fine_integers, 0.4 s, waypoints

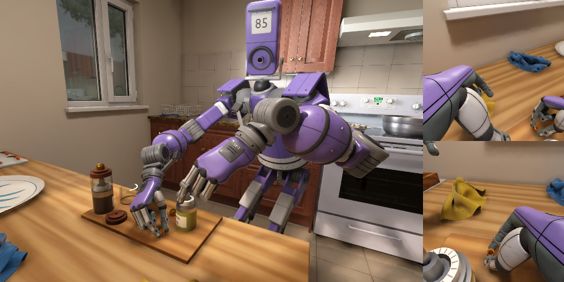R 658 126 28, -17 51 -84, 95 32 0, 3, tips 15 33 124, 16 58 126, 6 43 74, -10 40 66. L 634 246 176, 10 -49 -87, -98 -18 -1, 47, tips 15 -4 124, 15 -89 125, 6 -44 74, -10 -40 66. Base. Camera 871 561 368, -64 -74 -21, -76 65 3
65839,12561,2787,-15400,-21431,-4537,260,1509,3298,12437,1608,5792,12574,574,4323,7441,-994,4014,6571,63387,24611,17553,21194,-17659,5684,4728,1517,-409,12425,1544,-8906,12505,603,-4367,7399,-979,-4027,6590,0,0,0

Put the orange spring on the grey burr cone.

65850,12560,5732,-15612,-21300,-4587,48,1609,4498,12037,1708,4692,12174,649,4329,6916,-993,4019,6046,63393,24592,17571,21193,-17659,5685,4722,1534,-402,12421,1547,-8911,12503,602,-4368,7409,-977,-4027,6599,-3,-18,0
